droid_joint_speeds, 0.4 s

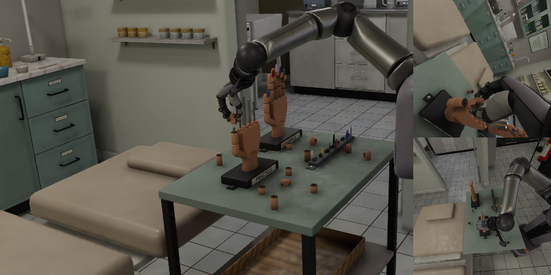R joints 132 31 55 99 -95 -83 80, 538 -133 1057, -10 -22 -97, 91 -41 0, 14, tips 12 24 104, 20 51 105, 4 52 105, -9 36 46. Torso joints 755. Base. Camera 93 1188 1468, 35 -88 -31, -94 -34 -8

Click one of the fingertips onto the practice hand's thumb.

[0.00, 0.01, -0.05, 0.11, -0.13, 0.07, 0.13, 1.00, 0.001, 0.015, -0.009, -0.001, -0.008, -0.004, 0.000, -0.008, -0.005, 0.000, 0.000, 0.000, 0.000, 0.000, 0.000, 0.000]
